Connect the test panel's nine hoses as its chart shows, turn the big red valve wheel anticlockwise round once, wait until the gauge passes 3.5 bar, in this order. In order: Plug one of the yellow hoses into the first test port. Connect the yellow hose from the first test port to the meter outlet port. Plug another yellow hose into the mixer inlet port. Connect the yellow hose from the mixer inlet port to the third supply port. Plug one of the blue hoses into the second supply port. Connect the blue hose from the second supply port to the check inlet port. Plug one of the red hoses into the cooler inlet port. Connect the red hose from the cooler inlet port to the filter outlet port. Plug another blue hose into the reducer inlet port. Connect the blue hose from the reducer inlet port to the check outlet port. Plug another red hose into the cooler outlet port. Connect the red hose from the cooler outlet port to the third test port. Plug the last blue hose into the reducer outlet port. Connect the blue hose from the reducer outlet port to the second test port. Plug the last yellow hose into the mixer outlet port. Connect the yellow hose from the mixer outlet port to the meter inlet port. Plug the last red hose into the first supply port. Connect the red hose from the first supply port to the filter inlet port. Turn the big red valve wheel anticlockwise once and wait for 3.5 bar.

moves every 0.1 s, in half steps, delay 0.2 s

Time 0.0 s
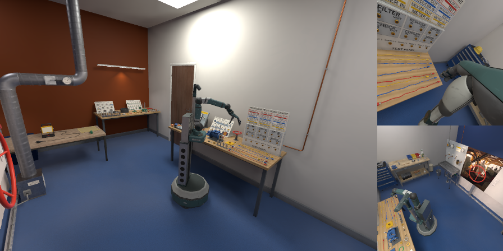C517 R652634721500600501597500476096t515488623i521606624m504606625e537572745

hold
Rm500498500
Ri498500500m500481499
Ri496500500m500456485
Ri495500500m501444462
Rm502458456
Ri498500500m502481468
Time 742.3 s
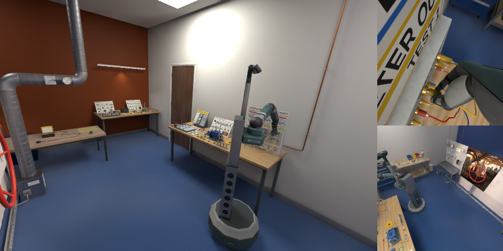C517 R785670738487574566542565436002t515534624i516559626m507545563e722570666

R490502490507496493500t499495500i499504500
R484504485508496491500t500496500i500504500m500499505
R483506483508496489500i499503500m500499504
R483504486508496489500t501499500i500501499m500499508
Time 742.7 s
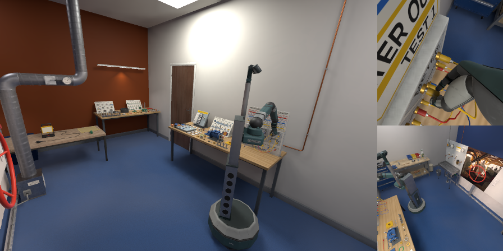C517 R784671737489572569546565440008t514531624i515563626m507545563e721566665

R489502492t501500500m500500505
R496502496501498499500i500499500m500500503
Rm500500502
Ri500499500m500500502
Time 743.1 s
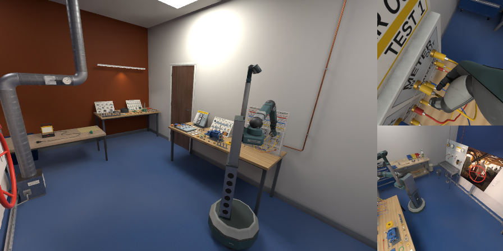C517 R781671735491569572551565444010t515529624i515565625m507543570e720561663

R500498500t500505500i501494500m500500504
hold
R500500500t500505500i501495500
Rt500504500i500494500
Rt500504500i500494500
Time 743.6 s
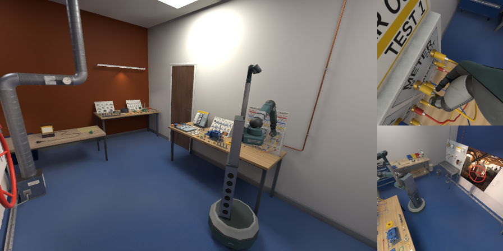C517 R781671735491569572551565444005t515532624i516561626m507543574e720561663

Rt500504500i501494500
Rt500501500i501495500
Rt500506498i501493497m500500499
Rt501511497i502488496m500500497
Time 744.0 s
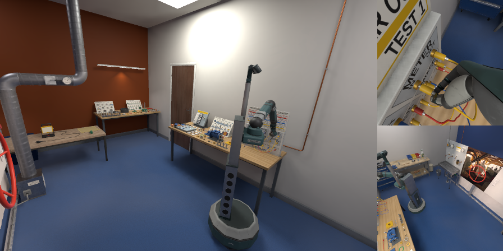C517 R781671735491569572551565444000t515536625i516555626m507543574e720561663

Rt501515496i502486495
Rt501516495i502486495m500500497
Rt502518494i503484494m500500497
Rm500500497
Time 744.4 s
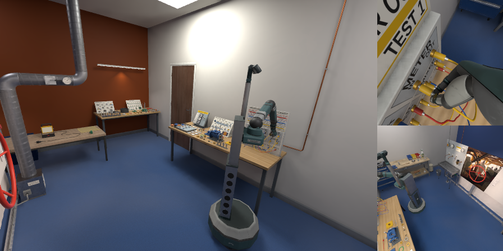C517 R781671735491569572551565444000t515535625i517552626m507543572e720561663

Rm500500497
Ri496485494m500500497
hold
Rm500500497
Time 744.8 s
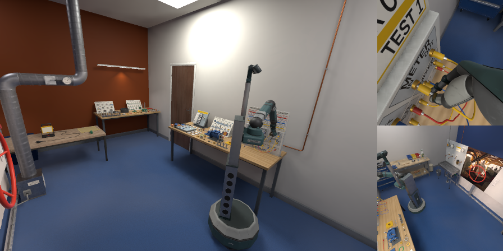C517 R780672734491569572551565444000t517535625i525550626m507544568e720561663

hold
hold
Rm500501498
hold
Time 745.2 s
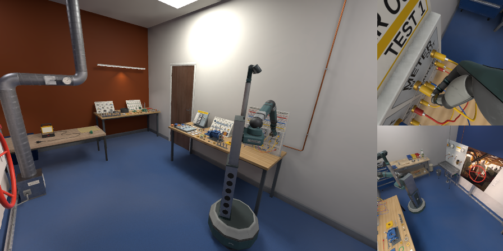C517 R781671735491569572551565444000t512536625i517551625m507544565e720561663

R500500503
R504500507
R509498511
R513496513
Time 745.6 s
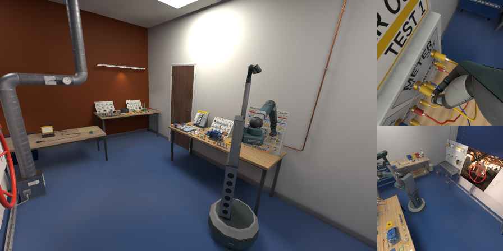C517 R781671735491569572551565444000t512535625i517551625m507545563e720561663

R516494515
R516494518
R517492520
R517492522
